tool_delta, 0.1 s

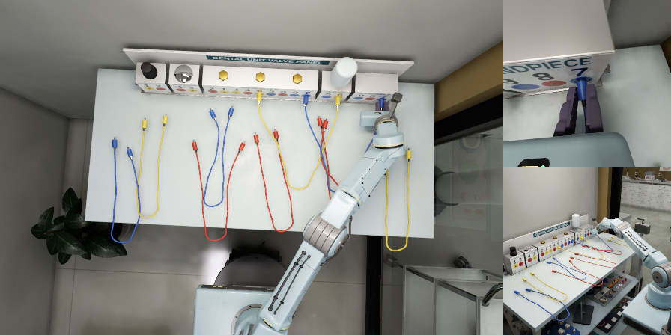R 429 1205 308, 17 62 76, 98 -20 -5, 13. Base. Camera 1264, 0 100 9, 100 0 0

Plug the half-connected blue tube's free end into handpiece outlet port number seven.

R507496509500502500487 B500500500
